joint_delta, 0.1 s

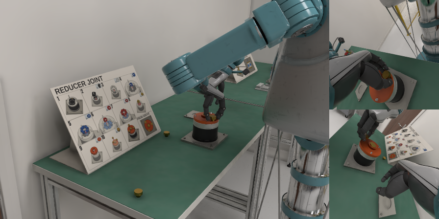R joints 92 14 -145 71 7 19 84, 491 -80 104, 0 0 -100, 25 97 0, 10, tips 16 29 124, 15 65 126, 7 43 74. L joints 51 34 -75 94 86 -60 -57, 368 75 117, 0 1 -100, 23 97 1, 28, tips 16 -25 124, 24 -68 125, 6 -68 125. Torso joints 469. Base. Camera -364 1022 589, 68 -64 -36, -68 -73 3

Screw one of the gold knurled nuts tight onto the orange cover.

R500500500500500500500501t500499500i500501499m500500500 L465542508580375583722494t500496500i500503500m500504500
